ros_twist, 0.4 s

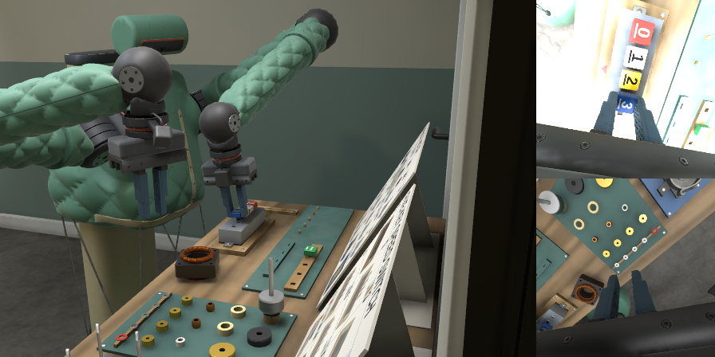R 659 -622 197, 0 0 -100, -29 -96 0, 18. L 576 -277 68, 8 13 -99, 97 22 11, 23. Camera 1259 -1222 491, -51 81 -29, 85 53 -1

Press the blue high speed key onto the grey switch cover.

right_twist: {linear: {x: -0.002, y: 0.000, z: 0.001}, angular: {x: 0.00, y: 0.00, z: 0.00}}
right_gripper: {position: 0.018}
left_twist: {linear: {x: -0.001, y: 0.000, z: -0.008}, angular: {x: 0.00, y: 0.00, z: 0.00}}
left_gripper: {position: 0.012}
